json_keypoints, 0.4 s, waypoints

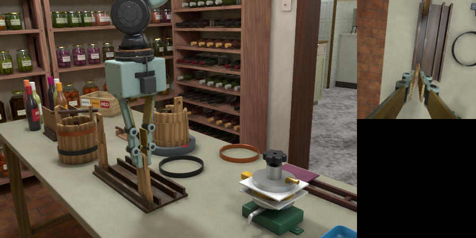R 731 567 915, 0 0 -100, -27 -96 0, 11. Base. Camera 173 1146 1243, 58 -77 -28, -80 -59 -4
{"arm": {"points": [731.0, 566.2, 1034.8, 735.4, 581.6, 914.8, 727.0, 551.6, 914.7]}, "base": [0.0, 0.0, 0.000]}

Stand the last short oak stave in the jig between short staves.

{"arm": {"points": [741.4, 541.0, 1149.4, 744.1, 550.7, 1029.4, 738.7, 531.5, 1029.4]}, "base": [-0.1, 0.0, 0.000]}
